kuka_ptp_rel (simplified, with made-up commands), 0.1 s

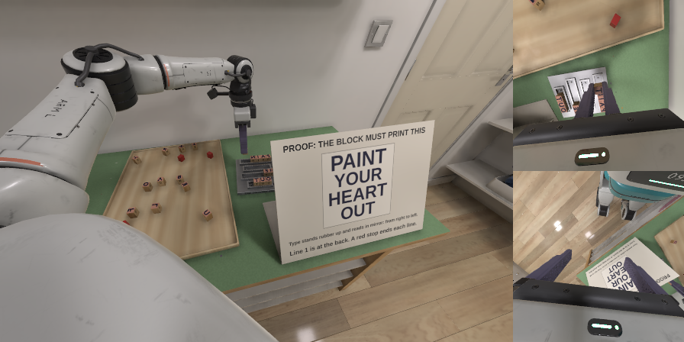R joints 155 31 -114 94 -36 101 -123, 343 -147 377, 0 0 -100, 0 100 0, 128. L joints 107 47 -114 68 -75 84 147, 559 384 87, 0 0 -100, 77 63 0, 19. Torso joints 289. Base. Head 34 43. Camera 139 46 464, 61 41 -68, 56 -83 0

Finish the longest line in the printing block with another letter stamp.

L: PTP_REL {A1 -0.66, A2 -0.38, A3 0.10, A4 -0.64, A5 0.33, A6 -0.25, A7 0.19}
L: GRIP(0.0)
